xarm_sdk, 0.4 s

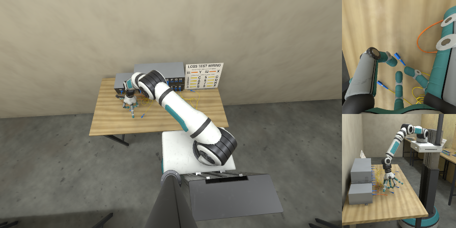R 507 505 47, -17 25 -95, 52 -80 -31, 24, tips 0 -20 132, 113 -37 129, 12 16 133, -11 16 133, -111 -36 131. Base. Camera 4 186 950, 41 -3 -91, -8 -100 0
arm.set_servo_cartesian([507.3, 505.3, 47.2, -162.1, 0.3, 33.2])
arm.set_gripper_position(127)
arm.move_thumb(0.0, -19.9, 132.3)
arm.move_index(112.9, -36.6, 128.8)
arm.move_middle(11.9, 16.0, 133.0)
arm.move_ring(-11.4, 16.0, 132.8)
arm.move_little(-111.3, -36.3, 130.6)
base.move(0.0, 0.0, 0.0)

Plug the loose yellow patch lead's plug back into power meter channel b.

arm.set_servo_cartesian([507.0, 505.3, 43.8, -162.0, -0.2, 34.2])
arm.move_thumb(0.0, -20.2, 131.8)
arm.move_index(112.6, -36.5, 129.6)
arm.move_middle(12.0, 16.0, 133.1)
arm.move_ring(-11.2, 15.8, 132.8)
arm.move_little(-113.4, -37.0, 128.4)
base.move(-0.2, 0.0, 0.0)
